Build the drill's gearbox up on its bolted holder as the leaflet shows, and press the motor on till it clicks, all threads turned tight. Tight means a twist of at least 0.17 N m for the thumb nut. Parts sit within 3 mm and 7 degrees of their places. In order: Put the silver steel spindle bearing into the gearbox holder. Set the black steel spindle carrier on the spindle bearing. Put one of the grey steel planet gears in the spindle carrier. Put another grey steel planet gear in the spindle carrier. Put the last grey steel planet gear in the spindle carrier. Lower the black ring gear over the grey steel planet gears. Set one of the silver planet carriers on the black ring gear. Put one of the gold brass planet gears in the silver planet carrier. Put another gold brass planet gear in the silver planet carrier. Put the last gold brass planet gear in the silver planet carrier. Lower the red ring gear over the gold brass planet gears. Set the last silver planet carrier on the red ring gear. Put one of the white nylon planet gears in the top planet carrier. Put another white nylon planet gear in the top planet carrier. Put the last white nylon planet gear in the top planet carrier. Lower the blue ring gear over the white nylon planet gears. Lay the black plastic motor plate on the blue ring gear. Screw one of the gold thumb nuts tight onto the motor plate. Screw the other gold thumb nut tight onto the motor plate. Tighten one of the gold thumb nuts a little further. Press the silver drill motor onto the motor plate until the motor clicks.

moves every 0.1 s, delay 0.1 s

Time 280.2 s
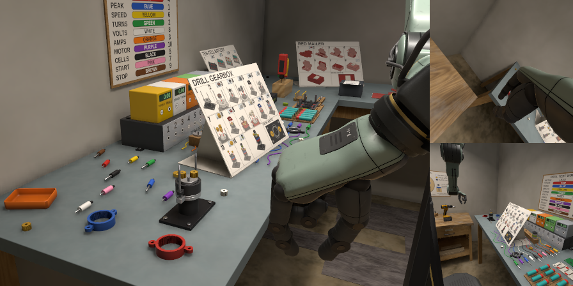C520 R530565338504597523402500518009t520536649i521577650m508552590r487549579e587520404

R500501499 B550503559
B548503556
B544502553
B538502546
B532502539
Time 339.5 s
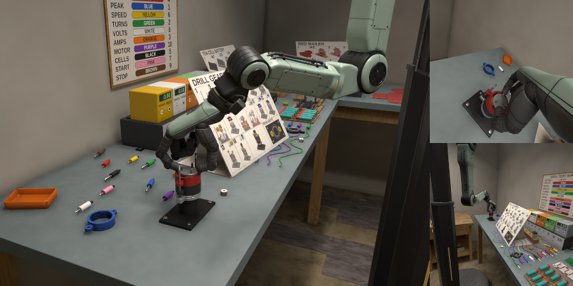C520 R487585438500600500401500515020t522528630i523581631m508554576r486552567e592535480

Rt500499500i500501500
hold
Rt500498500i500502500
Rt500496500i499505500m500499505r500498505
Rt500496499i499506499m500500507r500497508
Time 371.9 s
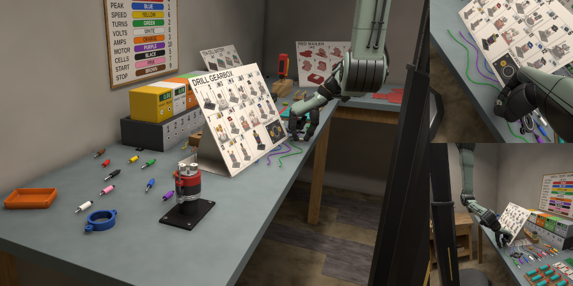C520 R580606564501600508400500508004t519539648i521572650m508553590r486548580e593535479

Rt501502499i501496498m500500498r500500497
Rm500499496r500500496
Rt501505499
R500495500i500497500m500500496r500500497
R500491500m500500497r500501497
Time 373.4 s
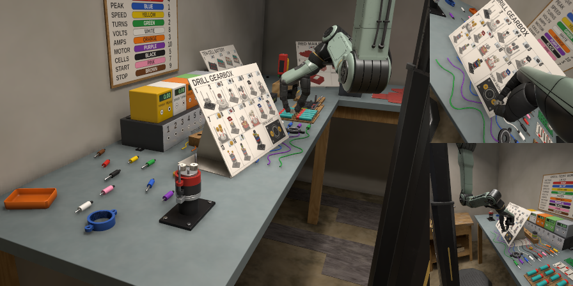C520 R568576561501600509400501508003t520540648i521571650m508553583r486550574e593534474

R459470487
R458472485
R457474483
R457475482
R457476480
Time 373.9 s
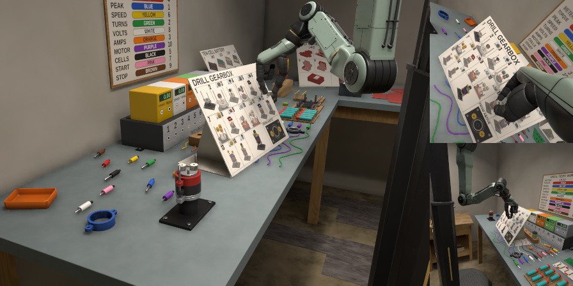C520 R545560553502600509400501507003t520540648i521571650m508553583r486550574e595534474

R457478477499499501500
R458480474
R458482472
R460483470500499502500
R462484467
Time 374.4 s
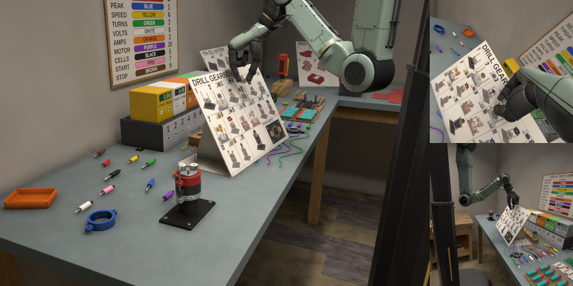C520 R522548539502600509400502506003t520540648i521571650m508553583r486550574e595535478

R463486464
R465488462
R467490460499499501500
R470492457
R473493454
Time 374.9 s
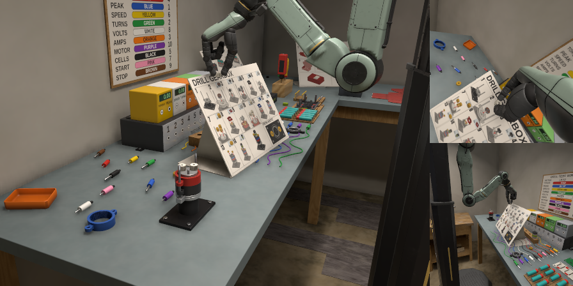C520 R502540519501600509400501505003t520540648i521571650m508553583r486550574e591535482

R476495453
R479498451499499501500
R482500450
R486503450
R489505449
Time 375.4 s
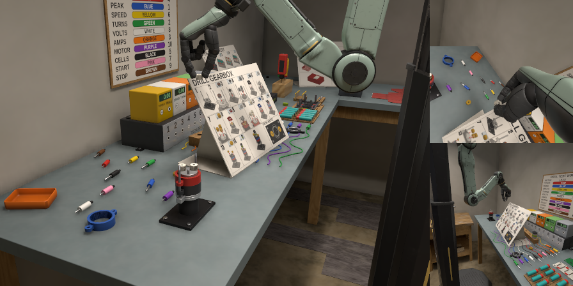C520 R489538489501600509400500505003t520540648i521571650m508553583r486550574e586534481

R491507449499499500500
R493509449
R495512449499499501500
R498516450
R500521452499499500500
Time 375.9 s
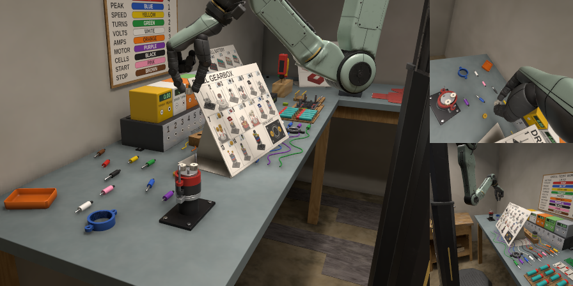C520 R485543463501600509400500504003t520540648i521571650m508553583r486550574e584534479

R501524454
R502530458
R503535463
R503538472
R503538482
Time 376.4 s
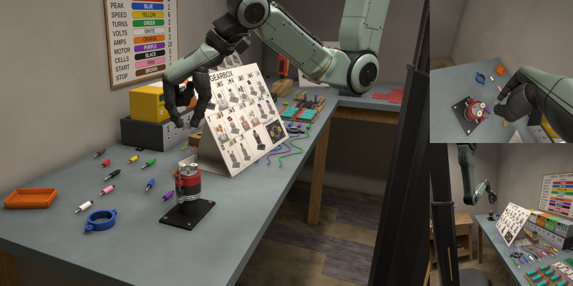C520 R486558439501600509400500503003t520540648i521571650m508553583r486550574e585534476

R502532491
R501523497499499501500
R500513500
hold
R500500500500500500500
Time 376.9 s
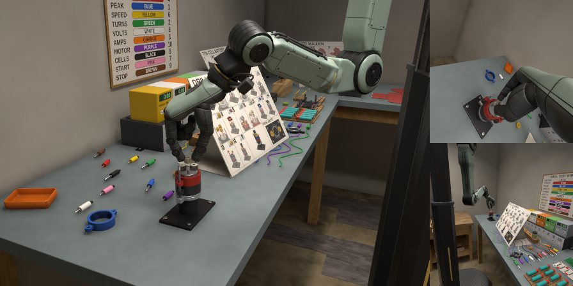C520 R487573433500600508400500502003t520540648i521571650m508553583r486550574e588534478

hold
R500501500
R500506501
R499512501
R499512500
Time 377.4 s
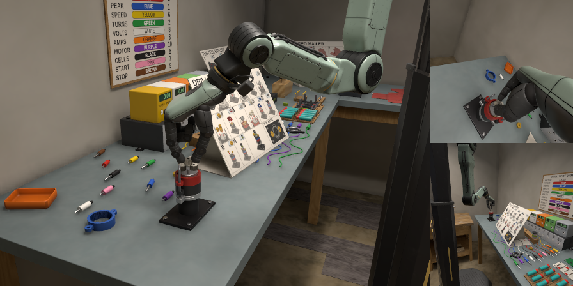C520 R487575433500600508400500502003t520540648i521571650m508553583r486550574e588534478

R500508500
R501506500
R501506501
hold
hold
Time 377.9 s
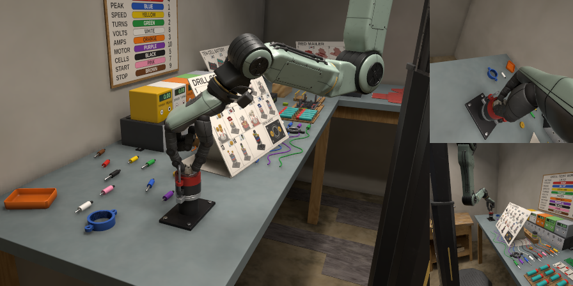C520 R487579434500600509400500502003t520540648i521571650m508553583r486550574e589534478

hold
hold
Rt500502499i500497499
Rt500501500i500499500
Rt500499500i500501500
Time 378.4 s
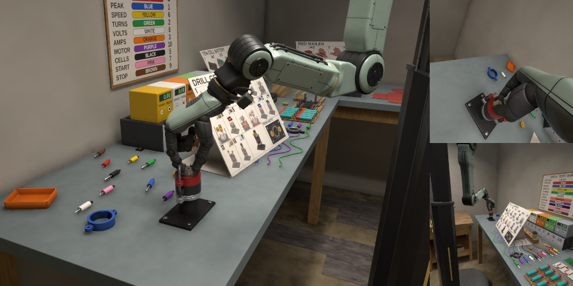C520 R487579434500600508400500502003t519539648i521571650m508553583r486550574e589534478

hold
Rt500499500i500501500
Rt500499500i500502500
Rt500497500i499503500
hold
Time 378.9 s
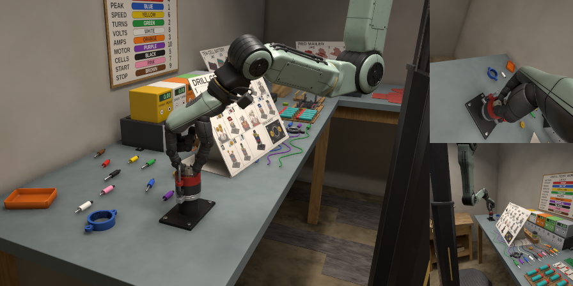C520 R487579434500600508400500502005t519538648i521572651m508553583r486550574e589534478

Ri499504500m500500503r500499503
Rt501500500i500502500r500499504
R500497500t500501500r500499505
R500487500m500500503
R500479500
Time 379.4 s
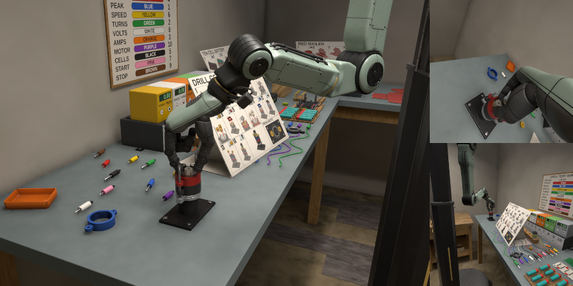C520 R487578434500600508400500502009t520536648i521576650m508553586r486548578e589534478

R500477500m500500503r500500501
R500481500
R500490500m500500502
hold
hold
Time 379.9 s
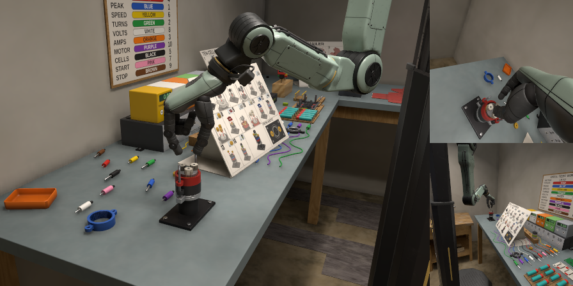C520 R487569434500600508400500502009t519536648i521576650m508553589r486548579e588534477

R491503503501501499500t500498500i499502499
R480505506t500494500i499506499
R470508507501501500500t500491500i499509500
R462511507502502500500t500489500i499511500
R457514504503503501500t500489500i499511500
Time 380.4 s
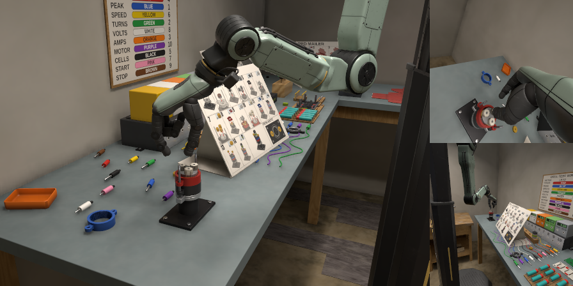C520 R477572436501599510400501504019t519530648i520583650m508553590r486548579e578533473

R455516500503503501500t500489500i499511500
R456518494502503501500t500488500i500511500
R457519489502503501500t500489500i500510500
R462520485502503501500
R468521483502502501500
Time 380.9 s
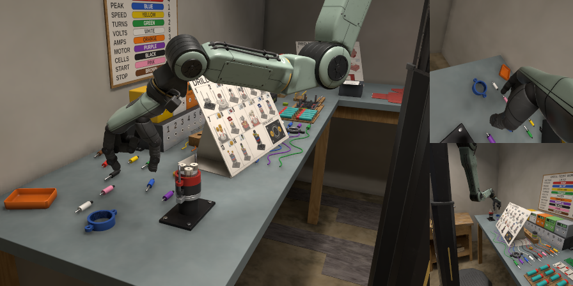C520 R455581434503599514400501509042t519514649i519598650m508553590r486548579e562528465

R474522483501502501500
R478523484501502501500
R484523486
R490520491
R496515495
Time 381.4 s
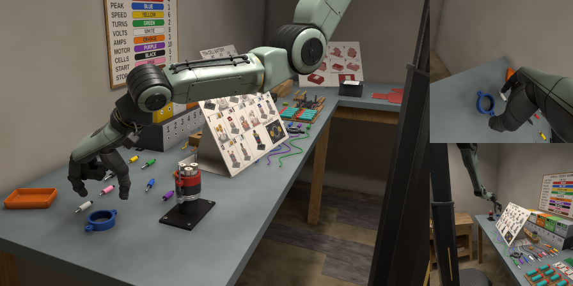C520 R441593426504598517401501513047t519511648i519601650m508553590r486548579e545519455

R499507498
hold
hold
R501507500
R501513500500500501500
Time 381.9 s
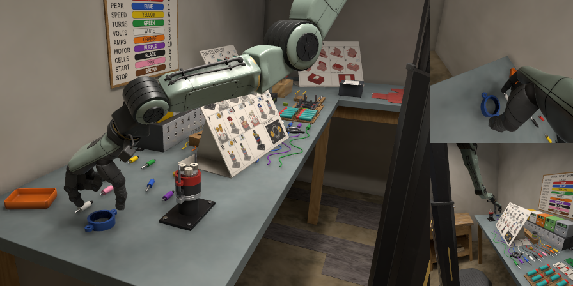C520 R440597425503599517401500513047t519511648i519601650m508553590r486548579e543517454

R500514500
R500513501
R500512501
R500510500
R500506500
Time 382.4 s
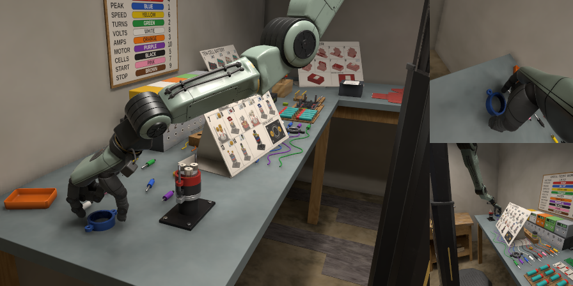C520 R440604425502598517401500513047t519511648i519601650m508553590r486548579e540516453

R500502500
R500500500
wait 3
Rt500506500i500496500
Rt500509500i500493500
Rt500512500i500490500
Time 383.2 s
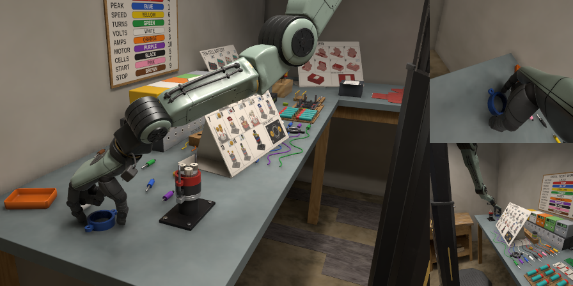C520 R440606425502599517401500513044t519513649i519599650m508553590r486548579e540515452

Rt500512500i500489500
Rt501500500i500499500
Rt501502500i501496500m500499497r500500498
Rt501505499i501494499m500499496r500500496
Ri501494499
Rt500508499i501492499m500500496r500500496
